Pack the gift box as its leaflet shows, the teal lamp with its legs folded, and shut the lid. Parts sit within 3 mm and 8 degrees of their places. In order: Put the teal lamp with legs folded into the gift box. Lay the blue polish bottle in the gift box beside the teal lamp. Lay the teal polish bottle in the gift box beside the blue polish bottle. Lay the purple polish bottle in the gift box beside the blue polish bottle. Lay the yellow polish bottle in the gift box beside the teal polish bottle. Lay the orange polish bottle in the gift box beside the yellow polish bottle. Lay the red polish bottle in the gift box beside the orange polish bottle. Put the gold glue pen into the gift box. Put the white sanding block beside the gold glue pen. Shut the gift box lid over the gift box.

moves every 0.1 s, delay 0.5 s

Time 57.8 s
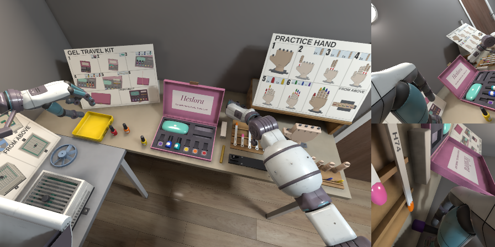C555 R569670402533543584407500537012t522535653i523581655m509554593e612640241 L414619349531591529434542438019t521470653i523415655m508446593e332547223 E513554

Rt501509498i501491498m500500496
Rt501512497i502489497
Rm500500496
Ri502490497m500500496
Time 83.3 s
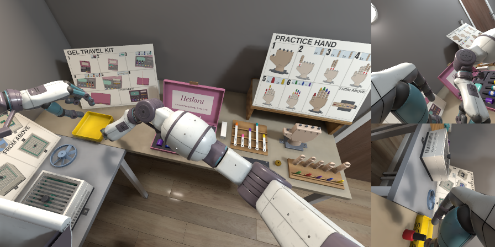C555 R422661357443562553432500427018t521531653i523585654m509554593e561632287 L414619349531591529434542438019t521470653i523415655m508446593e332547222 E513554

R491518509e490494507
R488520511e491488514
R489515512t500501500i500501500e493486517
R493510507t500504500i500497500e497489513
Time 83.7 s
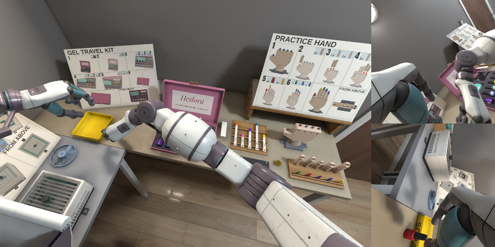C555 R422662357442561553433500426018t521531653i523585654m509554593e561632286 L414619349531591529434542438019t521470653i523415655m508446593e332547222 E513554

R498504503t500508500i500493500e501492509
R499500501t500510501i501490501e503493507
R500501501t500510500i501490500e503493507
R499502501t500501500i500499500e503493507
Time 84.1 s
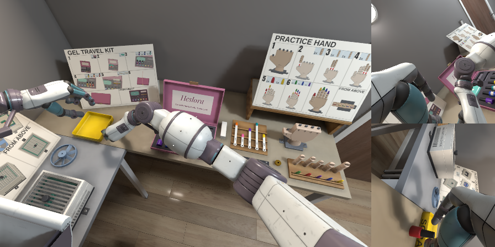C555 R418668361442561553433500426018t521531653i523585654m509554593e558630289 L414619349531591529434542438019t521470653i523415655m508446593e332547223 E513554

Rt500506498i501494498m500500498e503494507
Rt501510497i502490497m500499496
Rt501512497i502488497
Rm500500496
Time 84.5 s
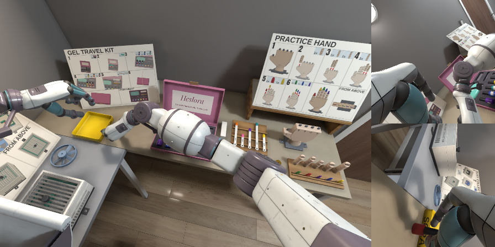C555 R417670363442561553433500426007t521539654i523578655m509554593e557626294 L414619349531591529434542438019t521470653i523415655m508446593e332547223 E513554

Rm500500496
R500498500500501500500m500500496
R502485500497502499500m500500496e510484514
R506471500494503498500e517473523
